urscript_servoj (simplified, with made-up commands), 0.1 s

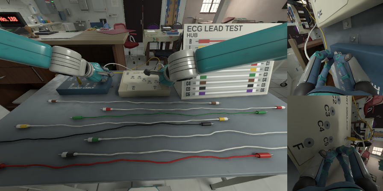R joints 62 32 -88 91 12 -67 150, 561 -117 902, 77 0 -64, 40 -78 48, 0, tips 0 0 120, 12 0 122, 0 13 122, -6 0 122. L joints 67 42 -95 88 14 -44 136, 600 181 901, 75 -14 -65, -60 -55 -58, 2, tips 0 3 120, 13 0 122, 0 -12 122, -5 0 123. Torso joints 548. Base. Head -2 41. Camera 157 -3 1151, 75 -3 -66, -4 -100 0
right: servoj([1.0807, 0.5511, -1.5293, 1.5938, 0.2118, -1.1617, 2.6143])
right: rq_move(255)
right: set_thumb([0.000, 0.000, 0.120])
right: set_index([0.012, 0.000, 0.122])
right: set_middle([0.000, 0.013, 0.122])
right: set_ring([-0.006, 0.000, 0.122])
left: servoj([1.1621, 0.7360, -1.6647, 1.5320, 0.2415, -0.7611, 2.3722])
left: rq_move(252)
left: set_thumb([0.000, 0.003, 0.120])
left: set_index([0.013, 0.000, 0.122])
left: set_middle([0.000, -0.012, 0.122])
left: set_ring([-0.005, 0.000, 0.123])
set_torso([0.548])
set_base([0.000, 0.000, 0.0000])
set_head([-0.0419, 0.7218])

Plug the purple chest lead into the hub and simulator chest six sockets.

right: servoj([1.0830, 0.5598, -1.5233, 1.6076, 0.2347, -1.1660, 2.6024])
right: set_thumb([0.000, -0.003, 0.117])
right: set_index([0.002, 0.000, 0.114])
right: set_middle([0.000, 0.002, 0.114])
right: set_ring([0.001, 0.000, 0.113])
left: servoj([1.1707, 0.7413, -1.6685, 1.5427, 0.2696, -0.7629, 2.3578])
left: rq_move(255)
left: set_thumb([0.000, 0.004, 0.117])
left: set_index([0.002, 0.000, 0.115])
left: set_middle([0.000, -0.002, 0.115])
left: set_ring([0.002, 0.000, 0.114])
set_base([0.000, 0.000, 0.0002])
set_head([-0.0405, 0.7209])
